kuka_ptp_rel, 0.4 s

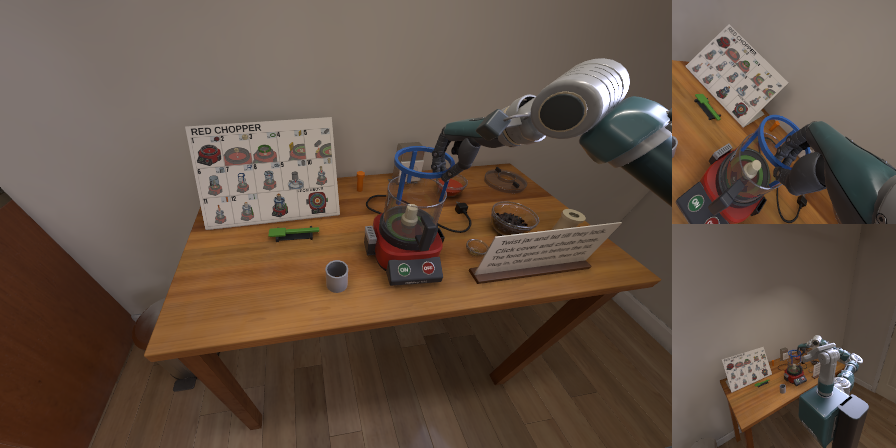R joints 87 76 -63 108 84 -66 17, 550 -293 284, 19 6 -98, 94 28 20, 1, tips 16 39 124, 24 54 125, 7 55 125, -10 43 56, -22 42 51. Torso joints 685. Base. Camera 135 -17 554, 74 -11 -67, -15 -99 0

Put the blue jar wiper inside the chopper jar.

PTP_REL {A1 -5.08, A2 2.18, A3 -1.71, A4 2.06, A5 -2.24, A6 6.43, A7 0.76}
GRIP(0.0)
